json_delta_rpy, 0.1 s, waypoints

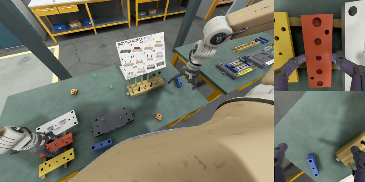R 288 -425 171, 0 -1 -100, 69 72 0, 126, tips 0 -74 146, 0 74 147. L 303 360 36, 0 0 -100, 100 7 0, 46, tips 0 30 146, 0 -32 146. Base. Head -24 56. Camera 81 -29 627, 51 -23 -83, -41 -91 0

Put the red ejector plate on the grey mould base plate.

{"right": {"position": {"x": -0.5, "y": -0.9, "z": -0.3}, "rotation": {"roll": 0.1, "pitch": 0.0, "yaw": 0.0}, "thumb": {"thumb_x": 0.0, "thumb_y": 0.1, "thumb_z": 0.0}, "index": {"index_x": 0.0, "index_y": -0.1, "index_z": 0.0}}, "left": {"position": {"x": 0.2, "y": -0.6, "z": 11.3}, "rotation": {"roll": 0.0, "pitch": 0.0, "yaw": 0.1}, "grip": 0.25, "thumb": {"thumb_x": 0.0, "thumb_y": -34.7, "thumb_z": -14.9}, "index": {"index_x": 0.0, "index_y": 50.2, "index_z": -25.5}}, "base": {"forward": -0.1, "left": 0.1, "turn_left": 0.0}}
